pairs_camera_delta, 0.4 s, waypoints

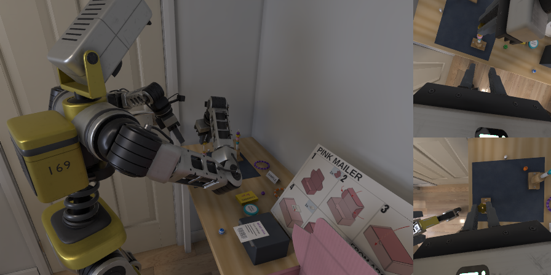R -9 13 1046, -22 62 75, 88 -20 42, 19. L -107 1 976, 38 75 54, 39 40 -83, 31. Base. Camera 648, 0 -90 -44

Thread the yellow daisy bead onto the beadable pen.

R: position x=-2 y=+13 z=+10 rotation rx=+0.1 ry=+0.2 rz=+0.1 grip=-19 | L: position x=+0 y=+0 z=+0 | base forward=+0 left=+0 turn_left=+0.0
